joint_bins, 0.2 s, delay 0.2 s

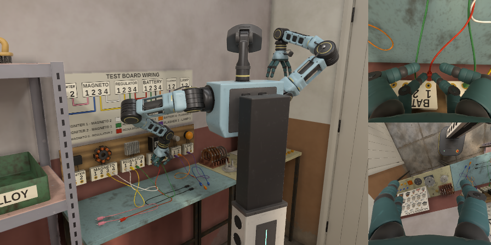R joints 33 140 -4 106 143 -108 -82, 266 -393 624, 0 0 -100, 0 100 0, 112, tips 19 -66 131, 19 66 131, -19 66 131, -19 -66 131. L joints 73 63 -111 114 42 -58 -1, 439 283 121, 33 11 -94, -31 95 0, 29, tips 19 23 109, 19 -23 109, -19 -11 133, -19 11 133. Torso joints 852. Base. Camera -946 686 692, 90 -37 -22, -38 -93 -1

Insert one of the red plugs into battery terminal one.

128 128 128 128 128 128 128 255 128 128 128 128 128 128 128 128 128 128 128 128 128 129 128 129 128 128 128 68 128 128 128 128 128 128 128 128 128 128 128 128 128 128 128 128
